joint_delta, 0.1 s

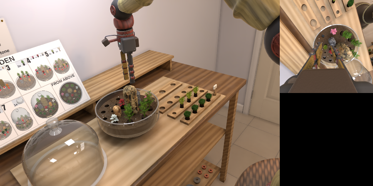R joints 30 27 19 67 0 67 108, 634 -348 215, 0 0 -100, -67 74 0, 34. Torso joints 247. Camera 223 422 644, 38 -77 -51, -92 -39 -9

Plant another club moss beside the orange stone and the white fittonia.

R540463522546500474392504
